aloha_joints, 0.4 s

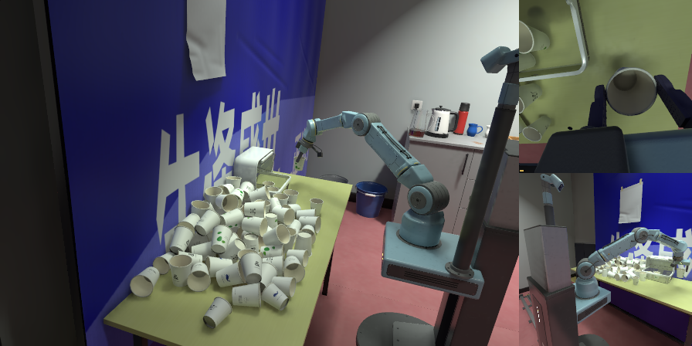R joints 39 55 3 57 -4 63 -65, 655 -403 162, 34 3 -94, 7 -100 0, 59. Torso joints 432. Base. Camera 270 1438 743, 29 -90 -34, -94 -33 6
[0.682, 0.955, 0.059, 0.994, -0.074, 1.104, -1.132, 0.82, 0.432, 0.000, 0.000, 0.000]

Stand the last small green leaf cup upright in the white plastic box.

[0.615, 0.918, 0.067, 1.069, -0.066, 1.050, -1.086, 0.82, 0.432, 0.000, 0.000, 0.000]
